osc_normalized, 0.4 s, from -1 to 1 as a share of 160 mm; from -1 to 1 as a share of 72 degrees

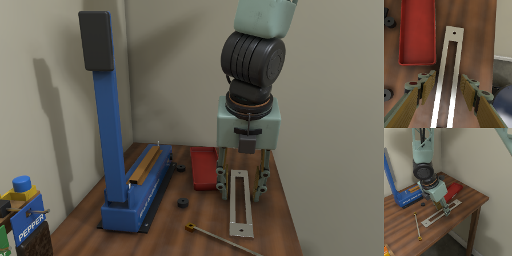R 660 -189 29, 0 -31 -95, -100 -1 0, 61. Camera 692 451 400, 13 -94 -32, -99 -14 1

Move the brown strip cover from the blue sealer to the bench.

[0.000, 0.000, 0.025, 0.000, 0.000, 0.000, 0.27]
